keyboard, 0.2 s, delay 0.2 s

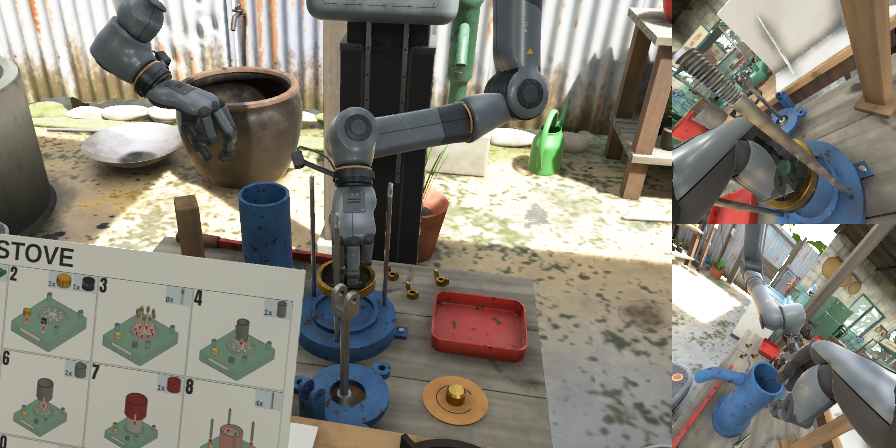R -201 431 957, 23 97 -9, 90 -25 -36, 23, tips 17 27 124, 25 67 124, 6 66 124, -13 40 66. L 15 573 809, 0 100 -3, -4 3 100, 19, tips 17 -29 124, 25 -63 125, 6 -66 125, -13 -40 59. Base. Camera 685, 0 51 86, 100 0 0

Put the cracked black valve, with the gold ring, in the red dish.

L> r46 w1 x15
